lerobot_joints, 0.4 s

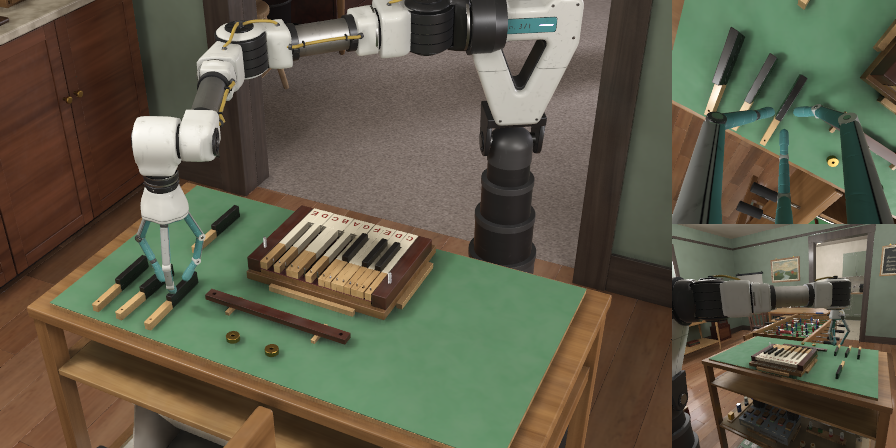R joints 89 83 -89 78 88 -88 -66, 460 -723 67, -1 -3 -100, 48 88 -3, 35, tips 0 -23 200, 20 12 199, -21 12 199. Torso joints 341. Base. Camera 1845 -456 1072, -84 2 -54, 4 100 -3
{"j1.pos": 89.0, "j2.pos": 82.5, "j3.pos": -88.6, "j4.pos": 77.7, "j5.pos": 88.0, "j6.pos": -88.2, "j7.pos": -66.3, "grip.pos": 20, "thumb_x.pos": 0.0, "thumb_y.pos": -23.5, "thumb_z.pos": 199.8, "index_x.pos": 20.3, "index_y.pos": 11.9, "index_z.pos": 199.3, "middle_x.pos": -20.8, "middle_y.pos": 12.2, "middle_z.pos": 199.4, "t1.pos": 340.6, "forward.pos": 0.0, "left.pos": 0.0, "turn_left.pos": 0.0}

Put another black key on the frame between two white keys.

{"j1.pos": 88.8, "j2.pos": 82.6, "j3.pos": -88.7, "j4.pos": 78.0, "j5.pos": 87.9, "j6.pos": -87.8, "j7.pos": -66.0, "grip.pos": 20, "thumb_x.pos": 0.0, "thumb_y.pos": -23.1, "thumb_z.pos": 199.8, "index_x.pos": 20.3, "index_y.pos": 11.5, "index_z.pos": 199.2, "middle_x.pos": -20.3, "middle_y.pos": 11.8, "middle_z.pos": 199.3, "t1.pos": 340.6, "forward.pos": 0.0, "left.pos": 0.1, "turn_left.pos": 0.0}
